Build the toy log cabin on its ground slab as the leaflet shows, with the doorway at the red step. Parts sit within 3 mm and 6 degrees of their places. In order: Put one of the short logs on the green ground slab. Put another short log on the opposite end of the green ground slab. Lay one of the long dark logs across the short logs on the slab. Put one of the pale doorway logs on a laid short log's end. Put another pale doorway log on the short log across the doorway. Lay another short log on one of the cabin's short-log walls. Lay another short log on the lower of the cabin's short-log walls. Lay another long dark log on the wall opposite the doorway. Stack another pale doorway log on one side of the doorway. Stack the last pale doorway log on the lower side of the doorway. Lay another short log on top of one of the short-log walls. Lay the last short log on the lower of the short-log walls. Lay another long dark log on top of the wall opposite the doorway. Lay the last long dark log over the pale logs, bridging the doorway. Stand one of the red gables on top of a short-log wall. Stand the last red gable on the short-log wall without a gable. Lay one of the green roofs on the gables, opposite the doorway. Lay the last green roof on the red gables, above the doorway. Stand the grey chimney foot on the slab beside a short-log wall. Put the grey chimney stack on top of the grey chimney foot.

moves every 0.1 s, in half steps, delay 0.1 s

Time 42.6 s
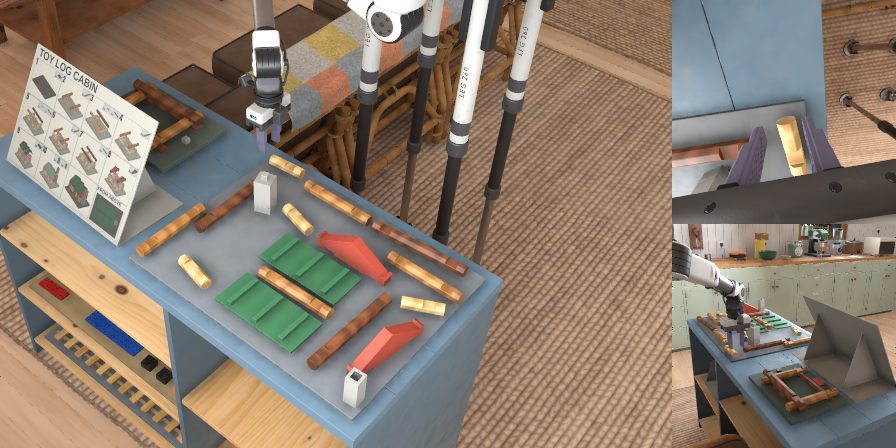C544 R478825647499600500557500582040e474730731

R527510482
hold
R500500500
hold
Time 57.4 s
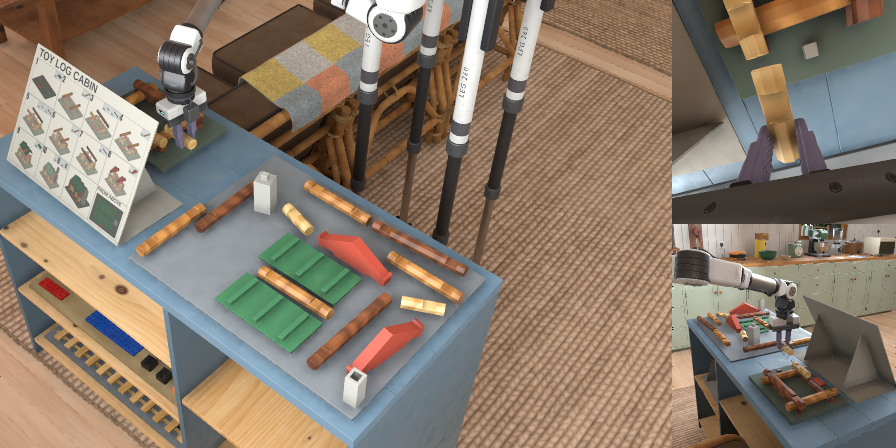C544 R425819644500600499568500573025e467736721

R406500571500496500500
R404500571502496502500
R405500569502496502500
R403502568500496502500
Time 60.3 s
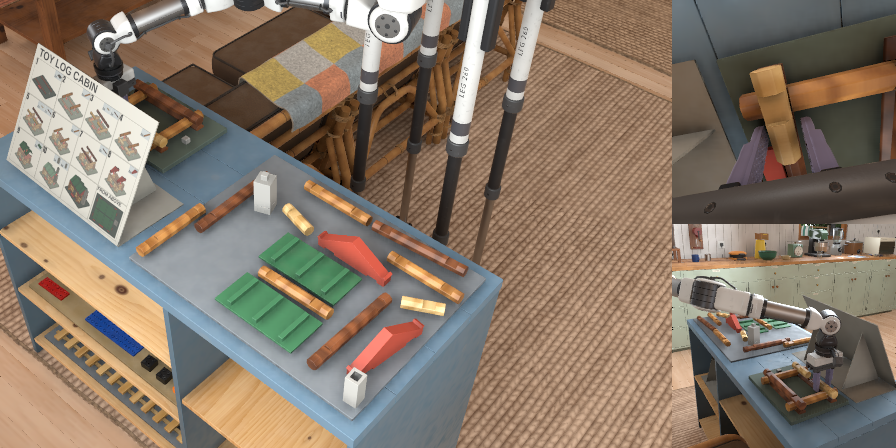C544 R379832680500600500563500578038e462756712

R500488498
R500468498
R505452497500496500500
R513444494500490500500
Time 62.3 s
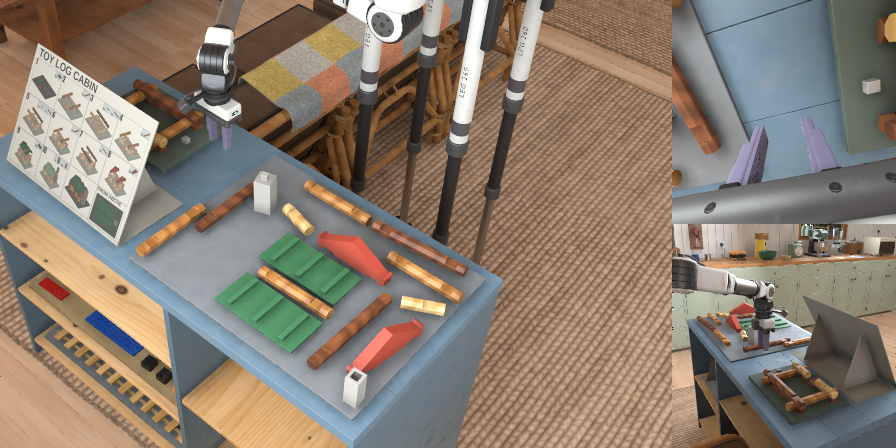C544 R450822644499600500421499561038e471739730

R602504451498436498500
R602504451498436498500
R602504451498436498500
R602504451500436500500
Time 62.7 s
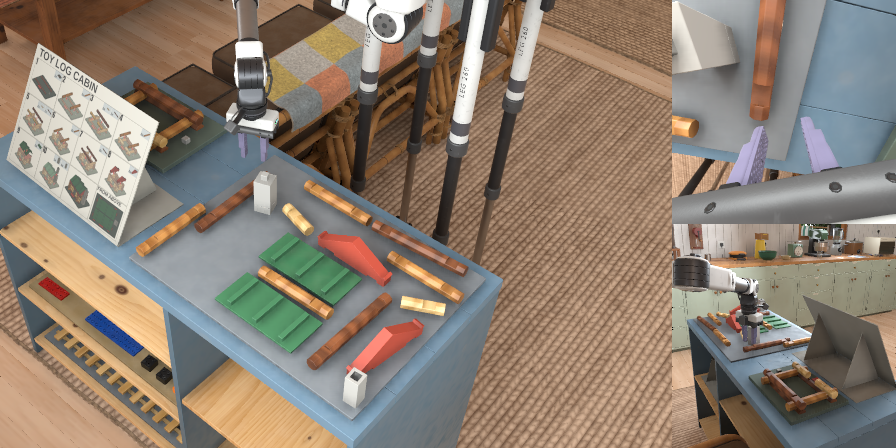C544 R471823634500600500402500519038e467739722

R602504451500436500500
R602504451500436500500
R602506453498436500500e481518409
R602506453498436498500
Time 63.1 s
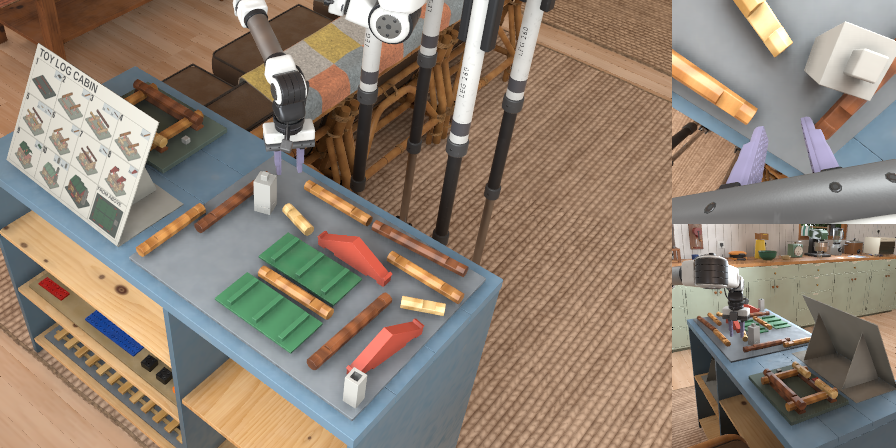C544 R492824623499600500404500473038e462740706

R600504453498436498500
R598504450500436500500
R587508456500444500500
R569510467500458500500
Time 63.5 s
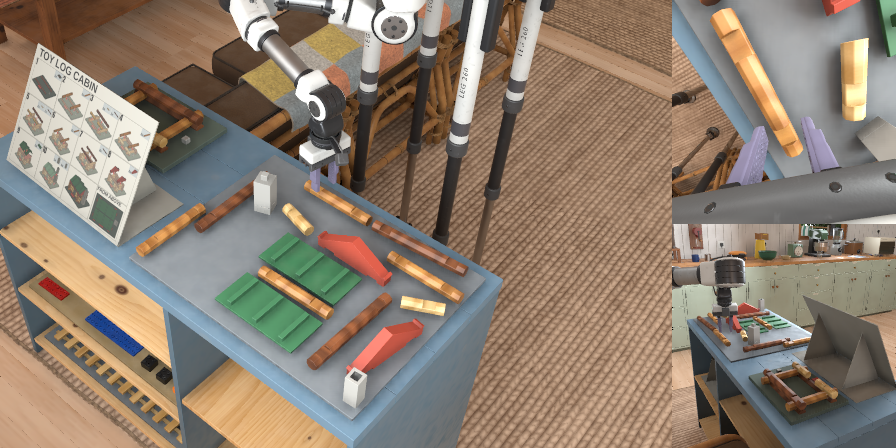C544 R512825612500600500425500433038e459743685

R542508481498474498500
R517504493
R502502498
hold
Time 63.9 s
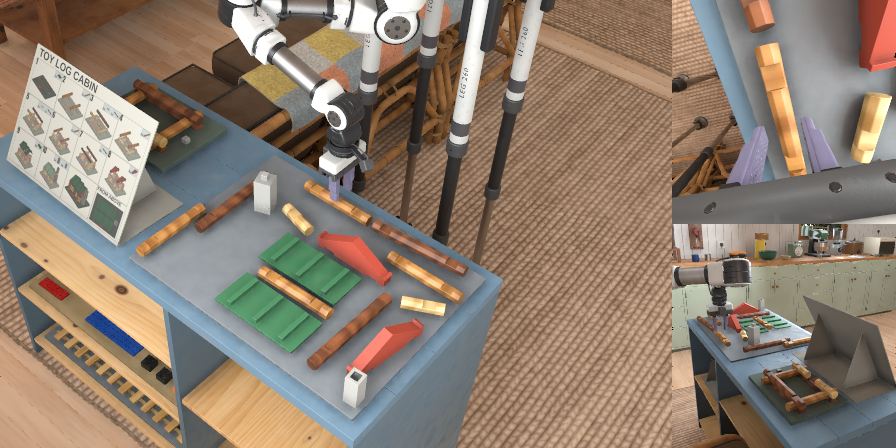C544 R520827609500600500437500422038e460745673

hold
R500526500
R500550498
R502552498
R502538500
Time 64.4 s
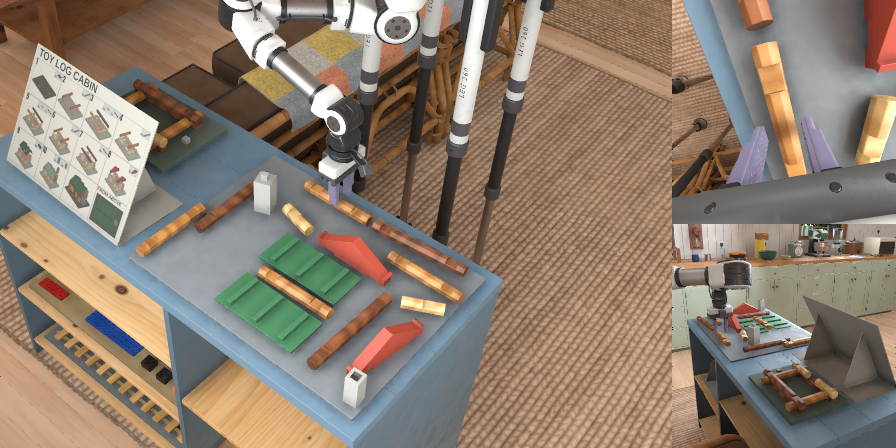C544 R520832609500600500437500422038e460748672

R500520500
hold
R500500500
R500500500500500500462
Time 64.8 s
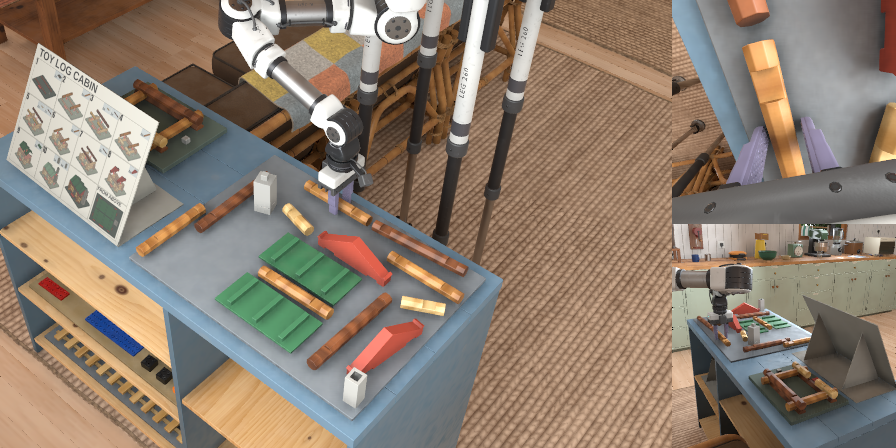C544 R520837609500600500437500422038e460751671

R500500500
hold
hold
hold
hold
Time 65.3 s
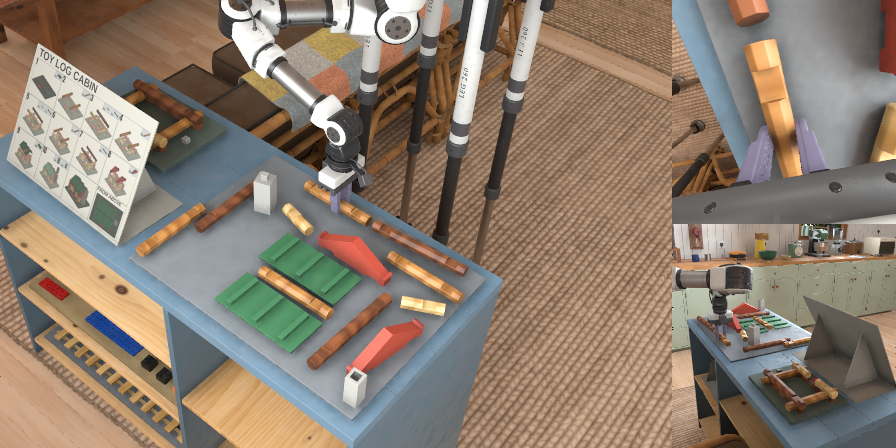C544 R520837609500600500437500422025e460751671

R500498500
R500488500
R500474500
R500460500
R500450500
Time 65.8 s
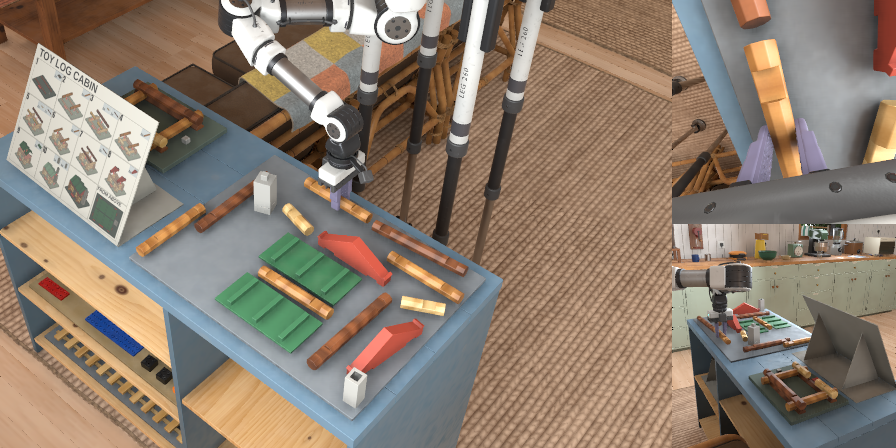C544 R520832609500600500437500423025e460748672

R500458502
R500472502
R498486500
hold
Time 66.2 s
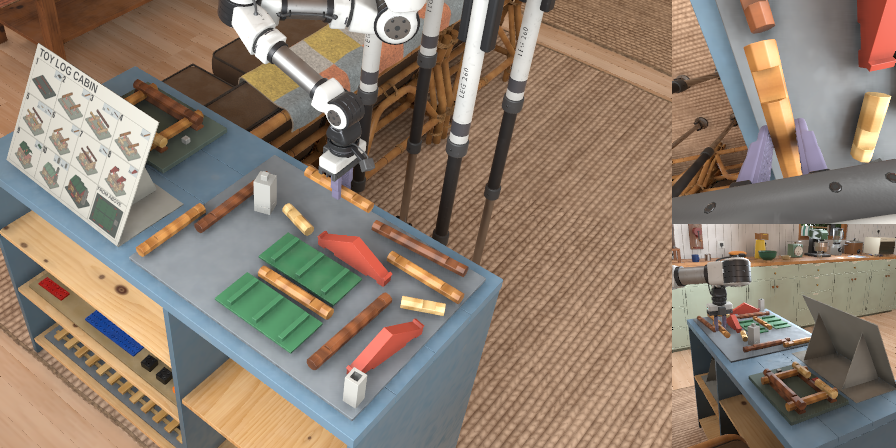C544 R520826609500600500437500422025e460744673

hold
hold
R486490508500506500500
R466476518500514500500
R442466530500524500500
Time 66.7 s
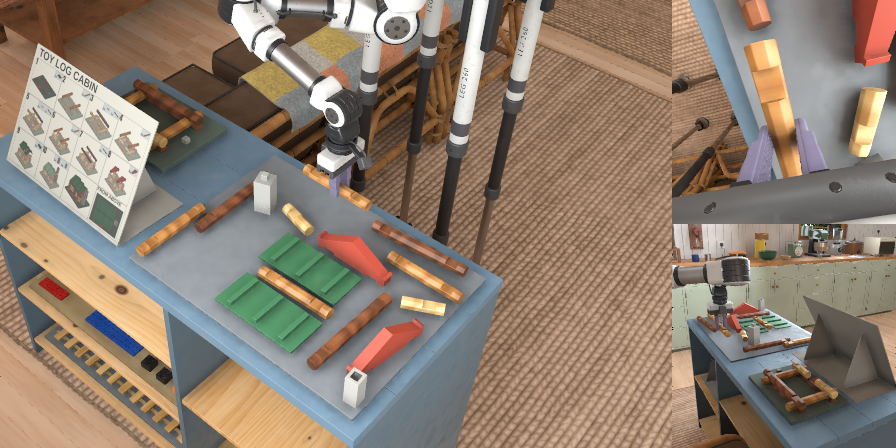C544 R518825610500600500435500424025e460743674

R424462541502532500500e499476599
R412460548502538500500e505478612
R410458549500538500500
R408458549500538502500
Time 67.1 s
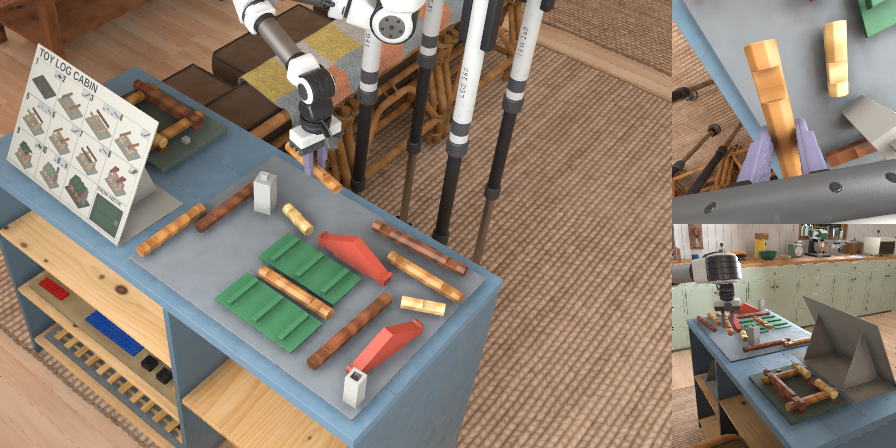C544 R502817619501600500419501441025e460739694

R408458549502538502500
R409460547502538500500
R410464547500538500500
R410476547500538500500
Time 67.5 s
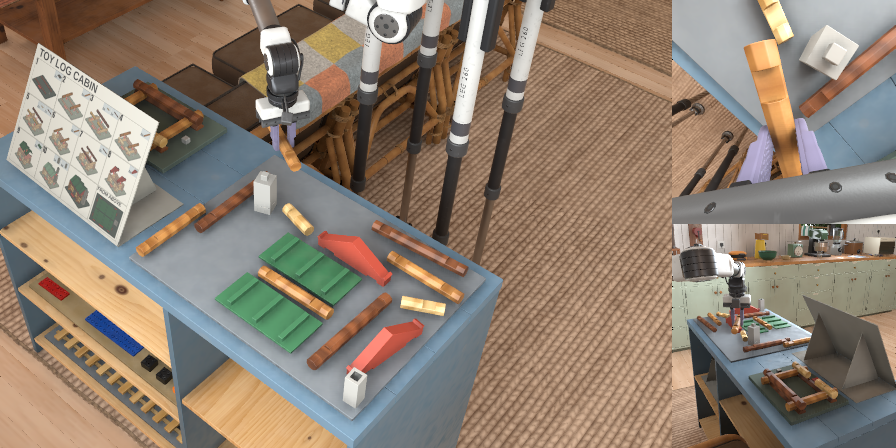C544 R481807630500600500405500469025e467733719

R410492549502538500500
R408508549502538500500
R410518549500538500500
R410522549500538502500
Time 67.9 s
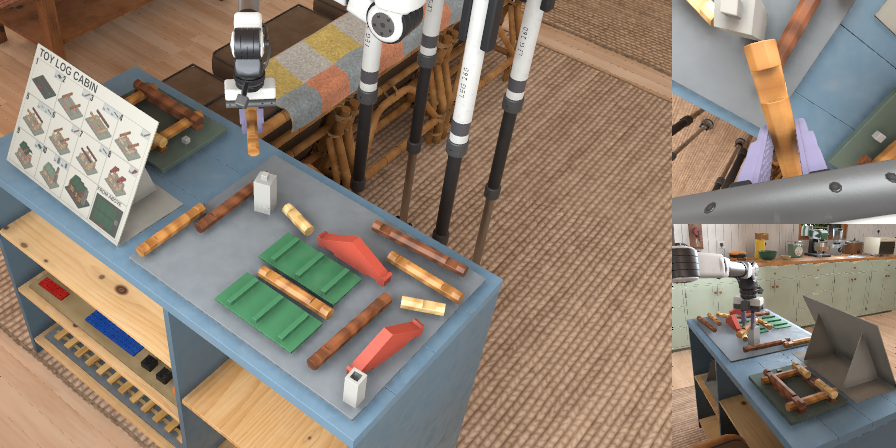C544 R465807640501600500400501492025e471733727

R410522547500538502500
R410522547502538500500
R409522547502538500500
R408522549500538500500
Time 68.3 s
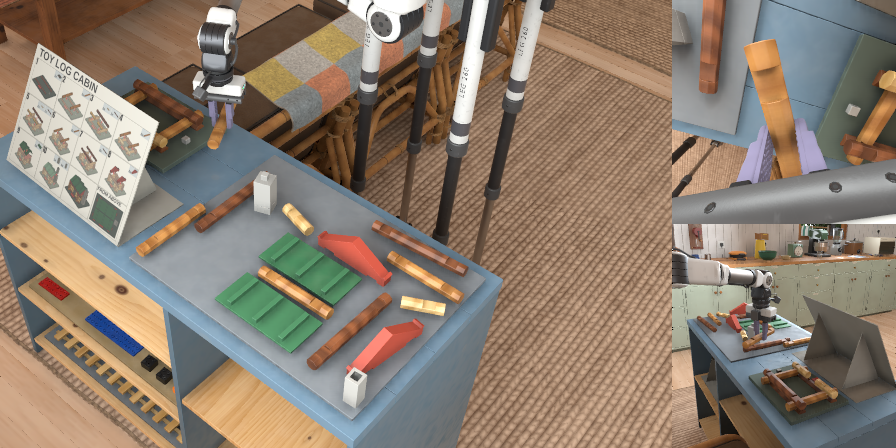C544 R446811650501600500402501520025e474735734

R410520549500538502500
R410520547500538502500
R410522547502538500500
R415524546502536500500
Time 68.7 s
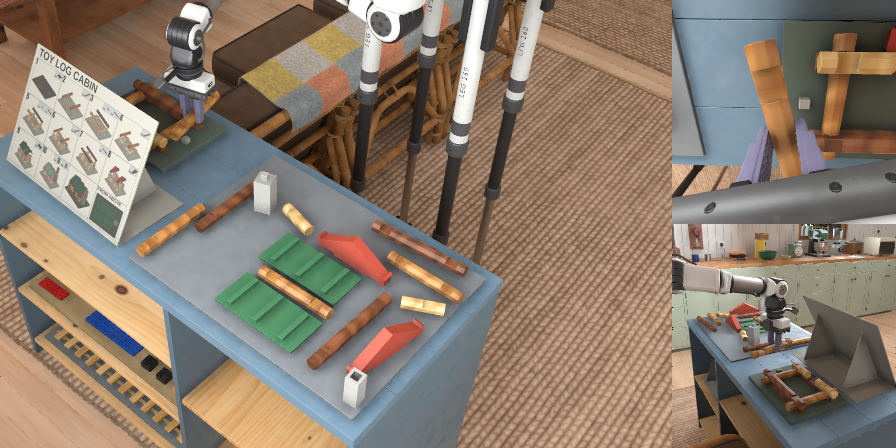C544 R428816661500600500411500545025e475739736

R424526539500532500500
R447532527500522502500
R471534515500512502500
R489524506
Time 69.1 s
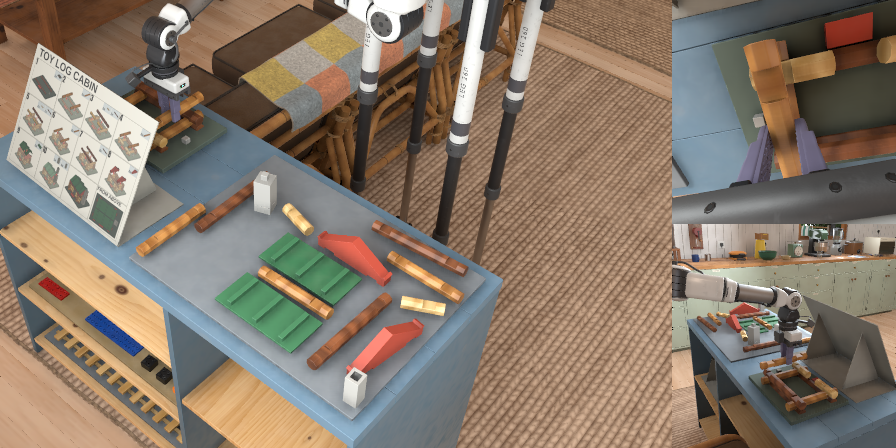C544 R414822668500600500422500562025e473743735

hold
hold
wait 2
R500508500
R500516500
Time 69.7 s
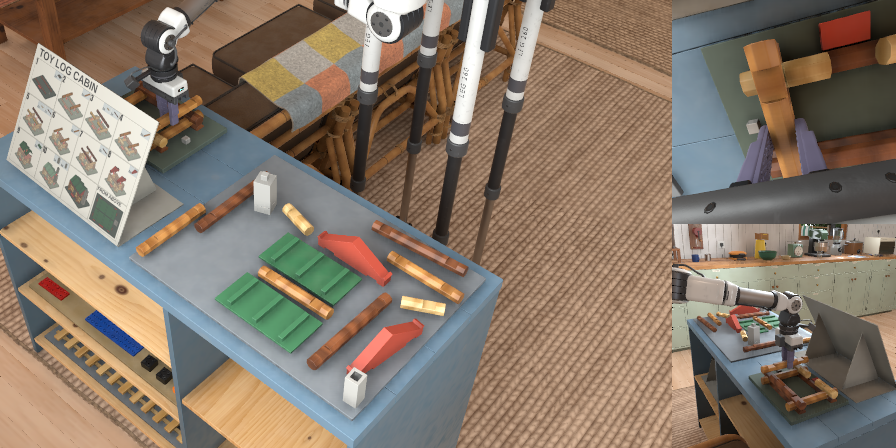C544 R414824669500600500422500563025e473745735

R500518500
R500514500
R500514500
R500514500
